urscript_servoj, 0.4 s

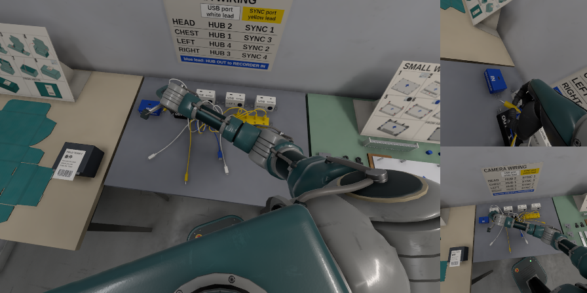R joints 33 10 -47 77 7 -57 31, 624 30 90, 11 -2 -99, 96 27 10, 1, tips 18 35 106, 19 56 108, 7 45 63, -10 43 56, -22 42 51. Torso joints 843. Base. Head -18 65. Camera 111 -21 742, 39 -13 -91, -31 -95 0
servoj([0.5827, 0.1806, -0.8228, 1.3420, 0.1211, -0.9960, 0.5402])
rq_move(254)
set_thumb([0.018, 0.035, 0.106])
set_index([0.019, 0.056, 0.108])
set_middle([0.007, 0.045, 0.063])
set_ring([-0.010, 0.043, 0.056])
set_little([-0.022, 0.042, 0.051])
set_torso([0.843])
set_base([0.000, 0.000, 0.0000])
set_head([-0.3165, 1.1423])

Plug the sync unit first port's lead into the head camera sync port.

servoj([0.6633, 0.2337, -0.9073, 1.3573, 0.1401, -1.0200, 0.3486])
set_thumb([0.019, 0.043, 0.102])
set_index([0.020, 0.048, 0.104])
set_little([-0.022, 0.041, 0.051])
set_base([0.000, 0.000, 0.0001])
